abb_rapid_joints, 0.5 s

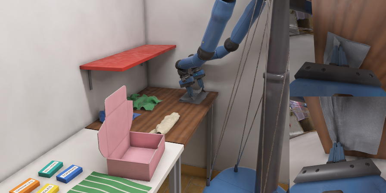R joints -4 23 52 -5 -94 76, 475 -207 54, -33 -10 -94, 89 29 -34, 2. L joints -25 23 50 13 -88 -50, 435 -4 49, -32 -11 -94, 90 29 -34, 2. Torso joints 841. Base. Camera -588 1535 642, 66 -69 -31, -73 -68 -5
T_ROB_R: MoveAbsJ [-3.8,22.6,51.8,-4.5,-94.0,76.2], vmax, fine, tool0;
T_ROB_R: g_MoveTo 1.8;
T_ROB_L: MoveAbsJ [-24.6,23.0,50.4,13.4,-88.2,-49.6], vmax, fine, tool0;
T_ROB_L: g_MoveTo 2.4;
Set_torso [841.2];
Set_base [0.0,0.0,0.0];

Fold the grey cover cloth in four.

T_ROB_R: MoveAbsJ [-3.7,23.2,48.2,-4.9,-92.9,76.3], vmax, fine, tool0;
T_ROB_R: g_MoveTo 3.7;
T_ROB_L: MoveAbsJ [-24.7,24.0,47.2,14.6,-87.4,-50.1], vmax, fine, tool0;
T_ROB_L: g_MoveTo 1.8;
Set_base [0.0,0.1,0.0];
